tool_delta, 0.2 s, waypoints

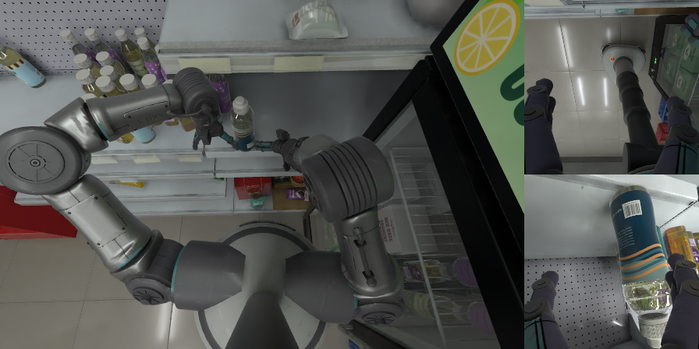R 24 546 338, -38 65 66, -89 -8 -44, 83, tips 0 -48 96, 8 48 97, -8 48 97. L -109 463 268, 0 100 0, 100 0 -8, 83, tips 0 50 96, 8 -49 97, -8 -49 97. Camera 683, 0 92 39, 100 0 0

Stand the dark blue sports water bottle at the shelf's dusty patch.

R487515503495486492500t500500500i500500500m500500500 L500500500
